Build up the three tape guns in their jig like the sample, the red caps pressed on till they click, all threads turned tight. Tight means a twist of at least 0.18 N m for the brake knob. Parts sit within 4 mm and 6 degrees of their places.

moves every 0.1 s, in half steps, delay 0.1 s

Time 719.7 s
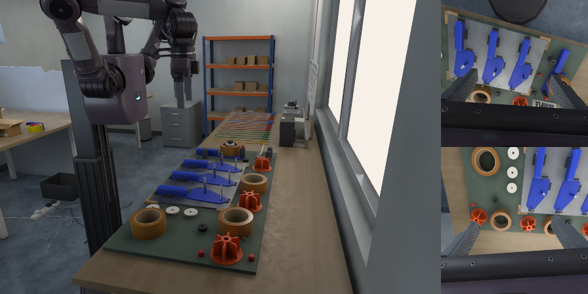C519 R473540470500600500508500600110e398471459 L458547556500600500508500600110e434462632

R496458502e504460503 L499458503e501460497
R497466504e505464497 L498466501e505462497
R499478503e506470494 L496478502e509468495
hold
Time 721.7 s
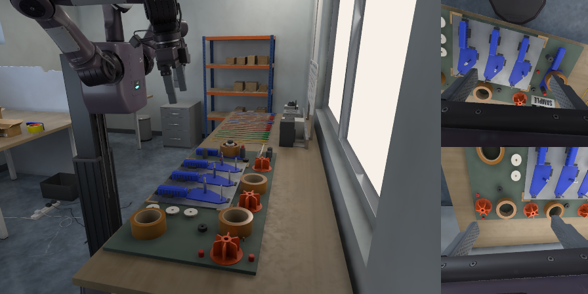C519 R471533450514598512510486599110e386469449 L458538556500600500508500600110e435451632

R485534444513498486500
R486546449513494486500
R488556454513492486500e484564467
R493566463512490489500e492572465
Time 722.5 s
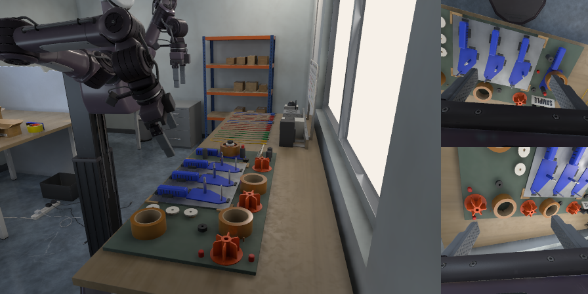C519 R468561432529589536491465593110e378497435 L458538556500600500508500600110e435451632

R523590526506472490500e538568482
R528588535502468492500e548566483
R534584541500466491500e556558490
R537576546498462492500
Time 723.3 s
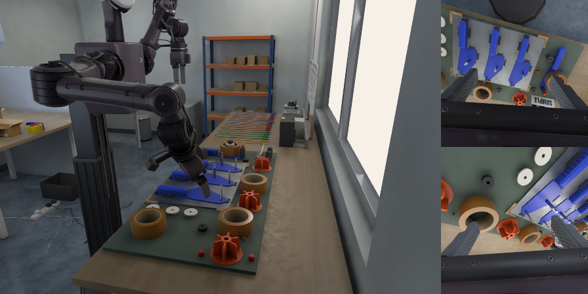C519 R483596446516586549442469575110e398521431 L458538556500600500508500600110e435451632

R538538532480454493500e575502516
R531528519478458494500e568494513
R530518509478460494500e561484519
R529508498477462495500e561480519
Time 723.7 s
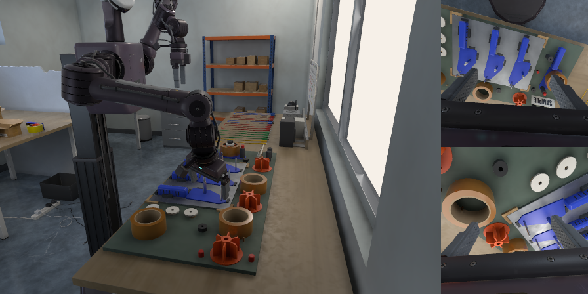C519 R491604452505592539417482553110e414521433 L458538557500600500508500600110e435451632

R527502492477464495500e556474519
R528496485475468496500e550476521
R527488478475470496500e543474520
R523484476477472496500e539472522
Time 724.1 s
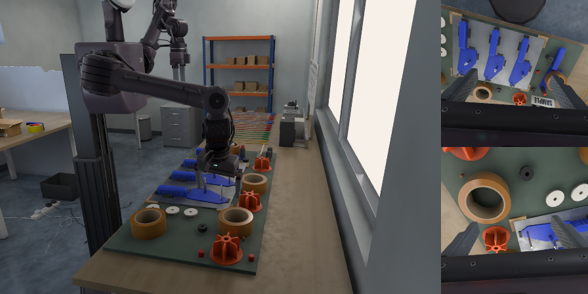C519 R498605449500597522405493531110e425516437 L458538556500600500508500600110e435451632

R521482475480478497500e530472518
R516480475480482497500e528474519
R514480476483484498500
R513482482486486499500
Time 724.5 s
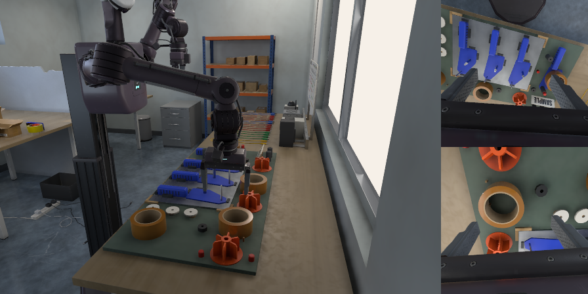C519 R503601443500600507401499515110e431510441 L458538556500600500508500600110e435451632

R508486486488490500500
R504488491493494499500
R500492496e508492507
hold
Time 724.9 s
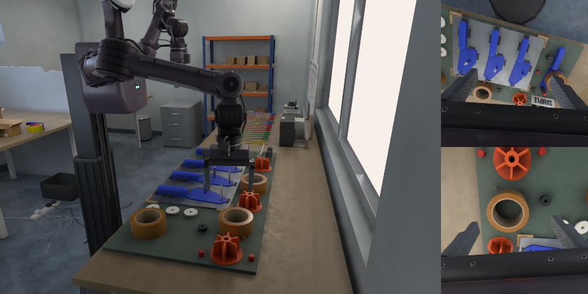C519 R505598440500600501400500508110e434508443 L458538556500600500508500600110e435451632

hold
hold
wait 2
R497496506
hold
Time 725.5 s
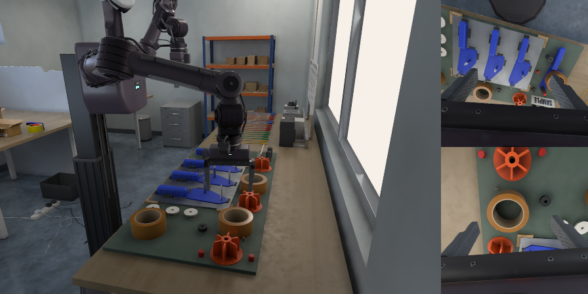C519 R505598440500600501400500508110e434507443 L458538556500600500508500600110e435451632

hold
hold
R495510487497494499482 L504514516500494500500
R494522469497486499500 L515530531499490498500
R494536451500482500500 L523548547499484498500
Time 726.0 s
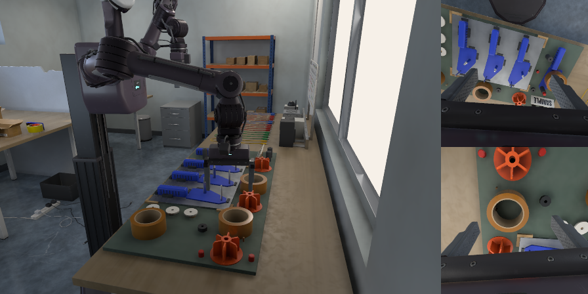C519 R505598440500600500400500507110e434507443 L458538557500600500507500600110e435452633

R493546438500478500500 L528562560500480500500
R492554431499474498500e515536506 L532570567500478500500
R492552436499474498500e518546508 L535574568500478500500
R491546450500476500500e524544514 L533574569500478500500
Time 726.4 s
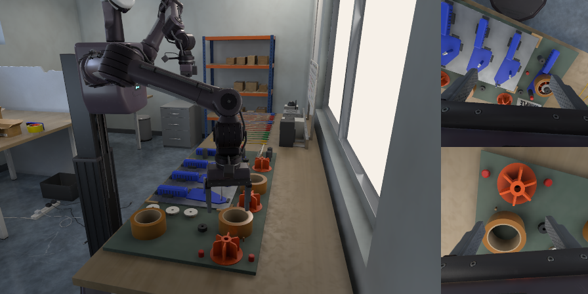C519 R504609426500600500401500489092e436512443 L465553569500600500492500600110e440457640

R492538465499476498500e521532514 L531574570499478498500
R497526481497480499500e516526512 L532576571499480498500e526532527
R496516493497488499500 L534576570500480500500e529550532
R496508500500494500500 L536574569500478500500e538576548
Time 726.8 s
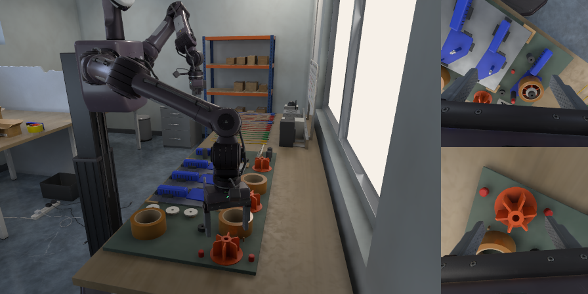C519 R503618417500600500404500472092e439519445 L473570584500600500476500597110e447463647

R498498501500498500500 L536572569501478497500e541588558
L535576572501478497500e533596560
L538568573500478500500e517594561
L540536581500478500500e491570559
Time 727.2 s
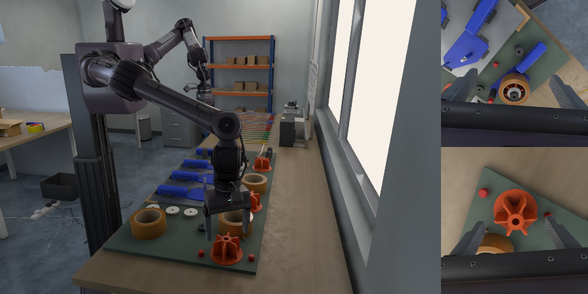C519 R503620416500600500405500469092e440521446 L480585597500600500462500592110e454482660

L544504588501478497500
L544490588501478497500e468506533
L542494582500478500500e475476509
L534512566500478500500e491488500
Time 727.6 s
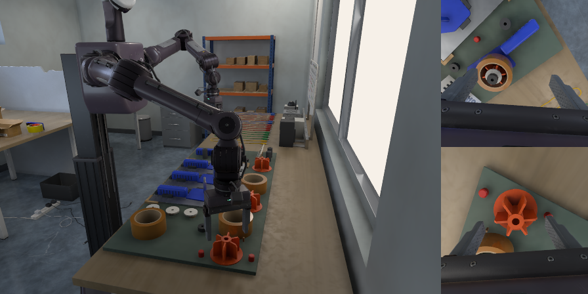C519 R503620416500600499405500469092e439520446 L491591618500600499445501583110e448491672

L525526546502480499500e504520507
L513528527502484499500e510530506
L503520514500488500500e508520502
L498508505e508512498
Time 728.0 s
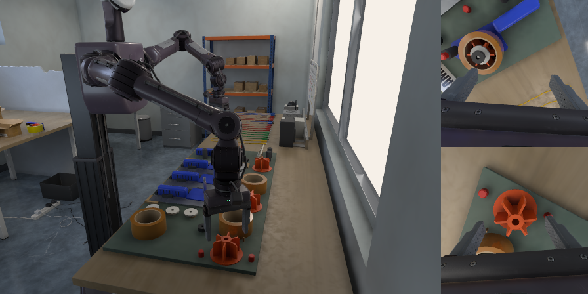C519 R503620416500600500405500469092e440521446 L497595628500600500434500575110e447493674

hold
hold
hold
hold
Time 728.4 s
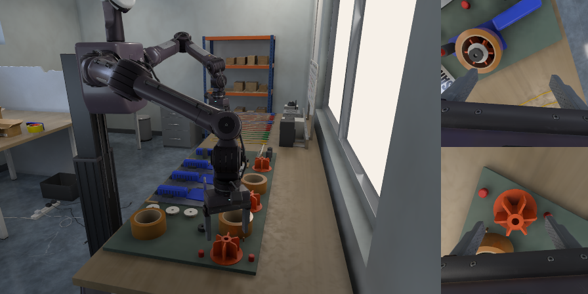C519 R503620416500600499405500469092e439521446 L497596629500600500431500573110e447494674

L498500501
hold
hold
L496498502
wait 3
R494508506
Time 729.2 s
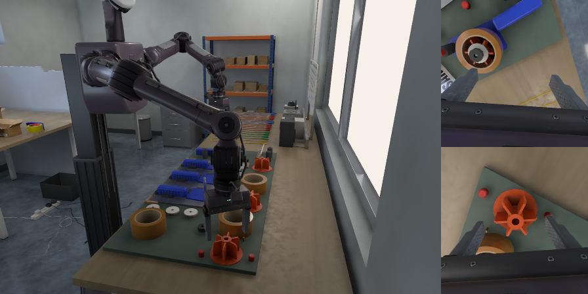C519 R503620416500600499405500469092e440521446 L497596629500600500431500573110e447494674

R492520507
R493530504
R497536504502500499500
R497532504
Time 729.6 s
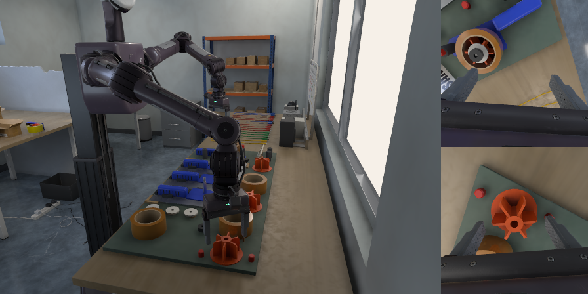C519 R502623417500600499405500469092e440523446 L497596629500600500431500573110e447494674

R496522502
hold
R496500502
R496496502499500498469
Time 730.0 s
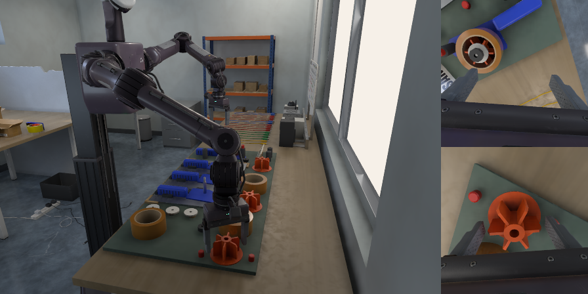C519 R502630417500600500405500469092e441526448 L497597629500600500431500573110e447494674

hold
hold
R499498503
hold
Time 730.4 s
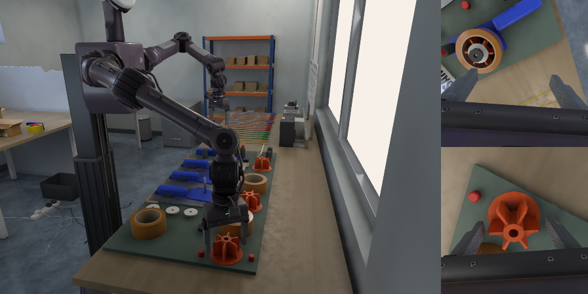C519 R502629417501600500405501469090e441526447 L497596629500600500431500573110e447494674

hold
hold
hold
R496478502
R496456502
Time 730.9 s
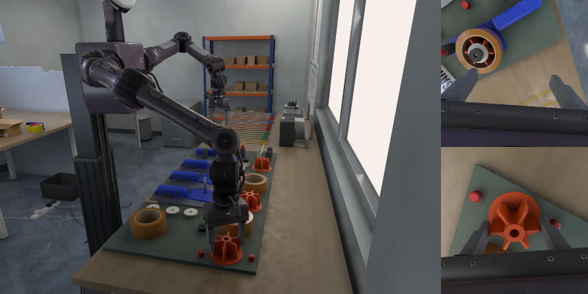C519 R502629417501600500405501469074e441526447 L497596629500600500431500573110e447494674

R495430503
R494416510
R493424541
R490444574
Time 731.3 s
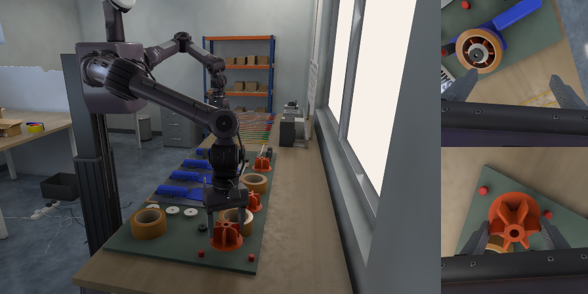C519 R502616417501600500405501469074e436519443 L497596629500600500431500573110e447494674

R489464593
R489478602
R489486604501500502500e501490502
R489486604
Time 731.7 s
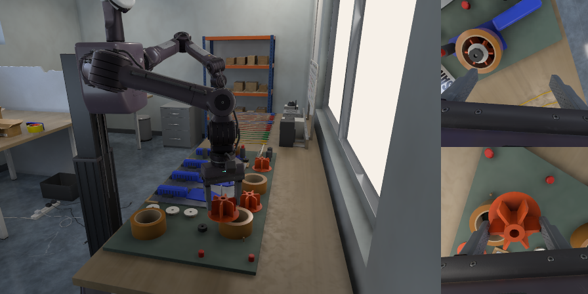C519 R500608436501600500405501469074e429514439 L497596629500600500431500573110e447494674

R490486606
R490486606
R489488604 L496500502
R488488602e532482521
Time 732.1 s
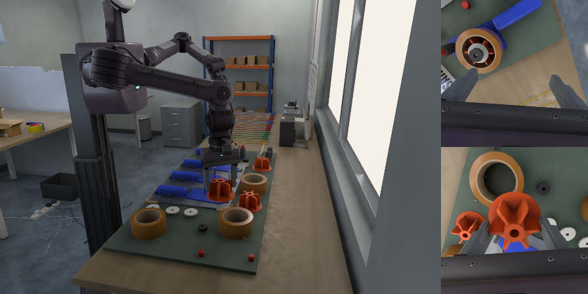C519 R499605459500600500405500469074e430513440 L497596629500600500431500573110e447494674

R489490604e540478528
R489490604e540486528
R489494604e546496534
R489496604e550488541
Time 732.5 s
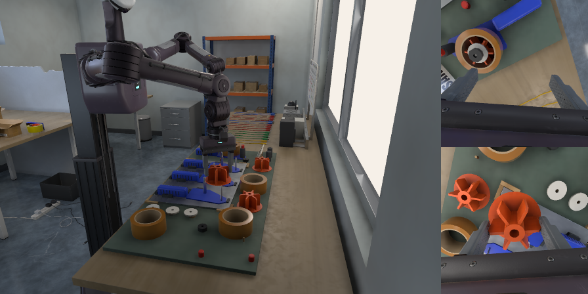C519 R496603482500600500405500469074e437510445 L497597629500600500431500573110e447494674

R489498604e551480547
R489498604e551486552
R488498602
R489498602
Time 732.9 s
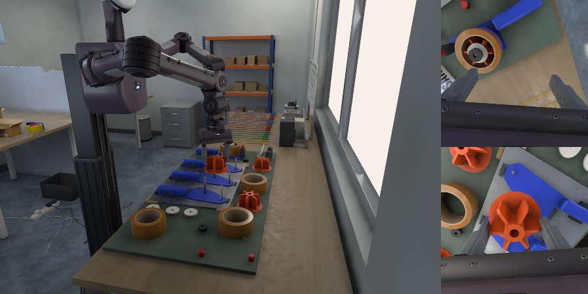C519 R494603505500600500405500469074e448507454 L497597629500600500431500573110e447495674

R489502597
R489506588e544490567
R491512571e536484565
R493518549e524502544
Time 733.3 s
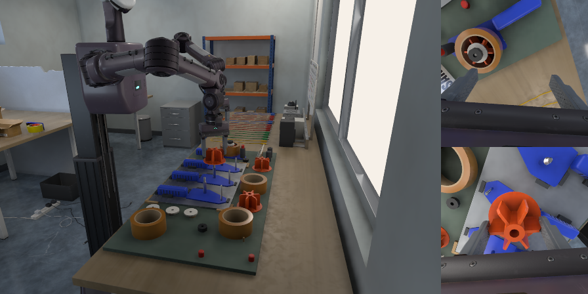C519 R493603525500600500405500469074e458506468 L497597629500600499431500573110e447494674

R496520525
R498516508
hold
R498502496
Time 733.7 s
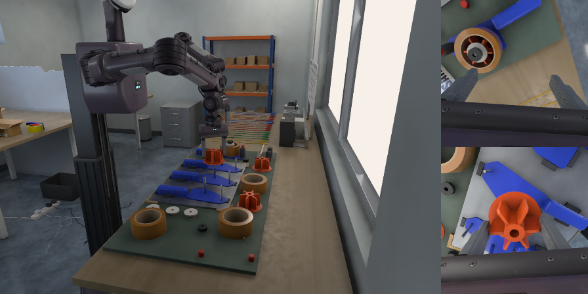C519 R492607535500600500405500469074e462507474 L497597630500600499431500573110e447494674

hold
R497498499
hold
hold
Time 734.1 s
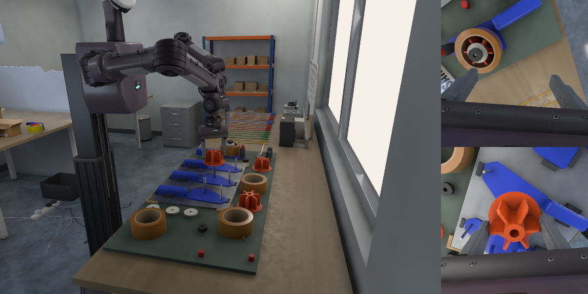C519 R492608534500600500405500469074e462508474 L497597629500600499431500573110e447494674

R497498495
hold
R497498495
R498498496
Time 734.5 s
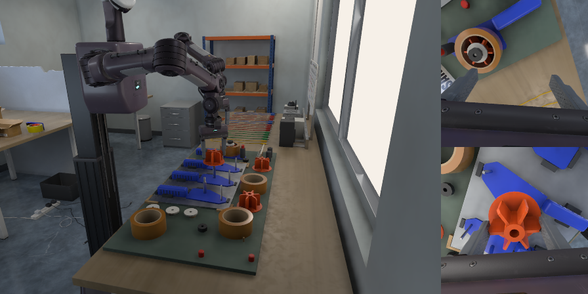C519 R492608534500600500405500469074e462508474 L497597629500600499431500573110e447494674

hold
hold
R497504499
R497508499
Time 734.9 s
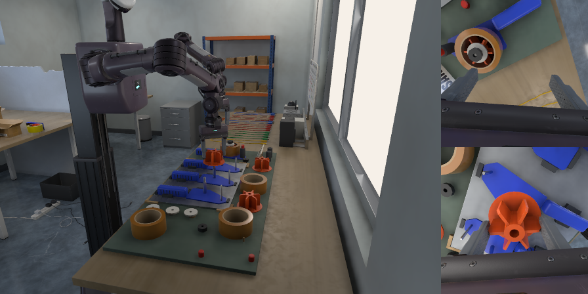C519 R492608534500600500405500469074e461508474 L497597629500600499431500573110e447494674

R499512498
R499516498
R496522497
R496524497
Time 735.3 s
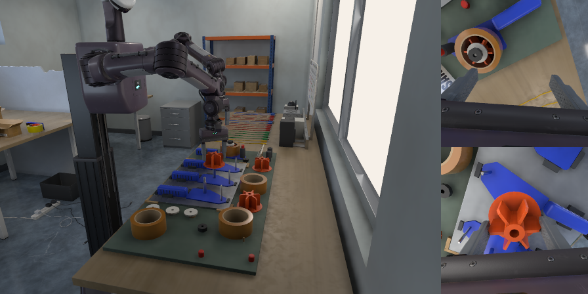C519 R492612534500600500405500469074e462509474 L497597629500600499431500573110e447494674

R497528499
R497532499
R497536499
R497536499
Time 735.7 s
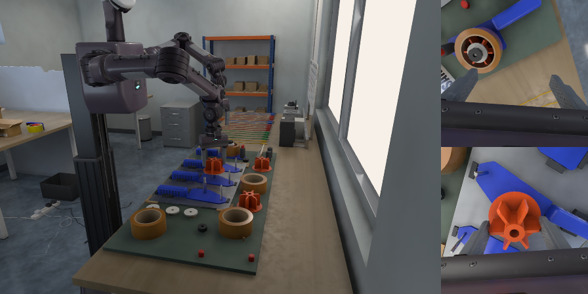C519 R492619534500600500405500469074e463513475 L497597629500600499431500573110e447494674

R498532496
R498524496
R497516499
R497508499
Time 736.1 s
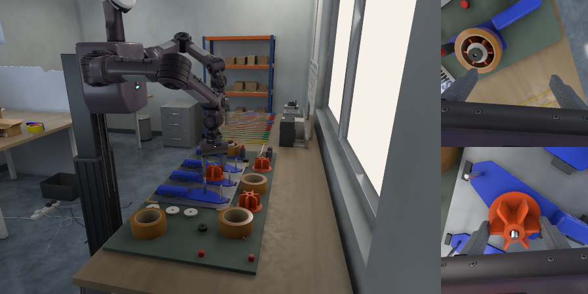C519 R492625534500600500405500469074e463518476 L497597629500600499431500573110e447494674

R497502499
hold
hold
R499500498500500500511
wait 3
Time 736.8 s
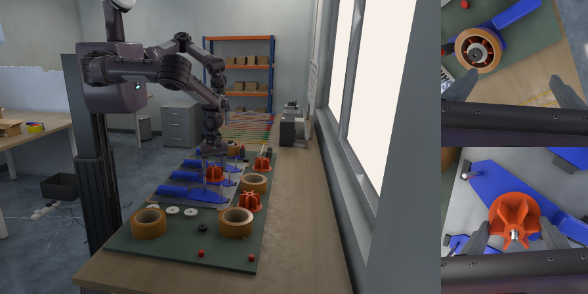C519 R492626534500600500405500469074e464518477 L497597629500600499431500573110e447494674

hold
hold
hold
hold
R496482497e501486502 Le506500494
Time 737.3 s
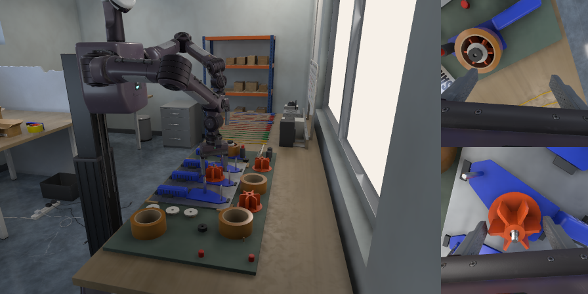C519 R492626534500600500405500469085e464518477 L497597629500600499431500573110e447494674

R496462497
R497446499
R497440499
R499444498
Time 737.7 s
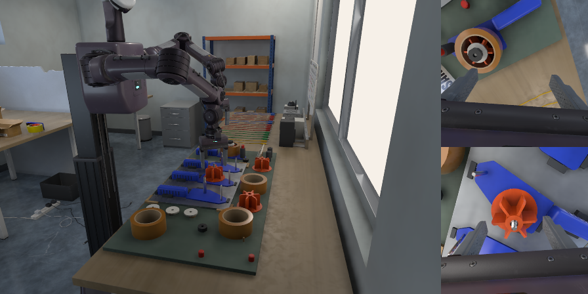C519 R492617534500600500405500469085e463514476 L497597629500600499431500573110e447494674

R496454497
R497468499
R497480499
R497490499
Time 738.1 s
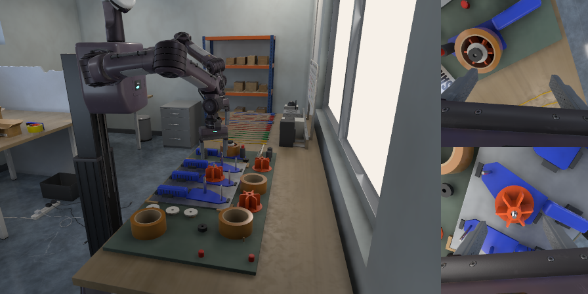C519 R492609534500600500405500469085e462509474 L497597629500600499431500573110e447494674

hold
hold
B500499499
B502493491
B505483477
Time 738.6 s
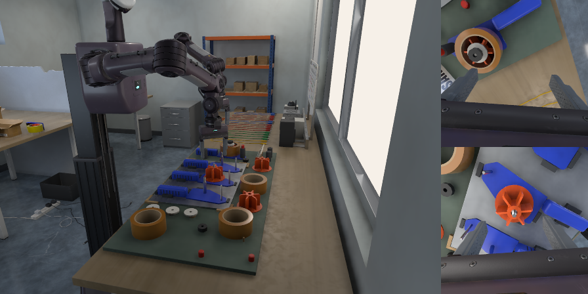C519 R492608534500600500405500469085e461508473 L497597629500600499431500573110e447494674

R500500491 B509470462
B512459448
B513451438
R497500492 L497496492502500499500 B514448433
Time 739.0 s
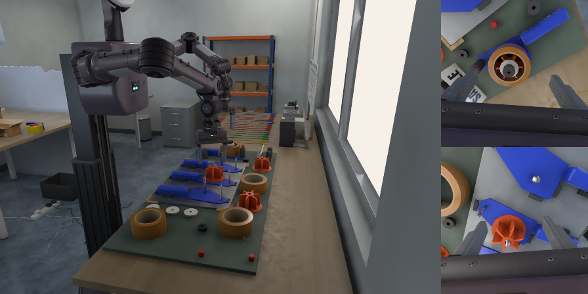C519 R491608516500600499403500477085e453508452 L504597611500600499438501578110e461494653

L494496502 B514447432
B513449435
B511455442
B510463452
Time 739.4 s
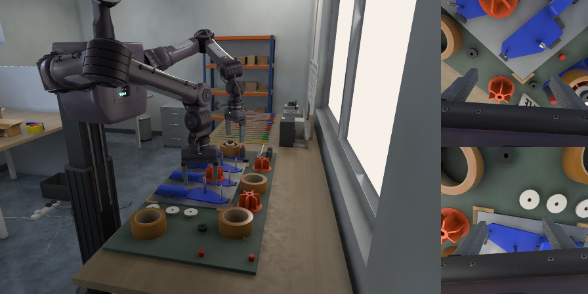C519 R480608464500600500400500500085e433508417 L515597553500600500457500590110e481494612

B507474466
B504486482
hold
hold
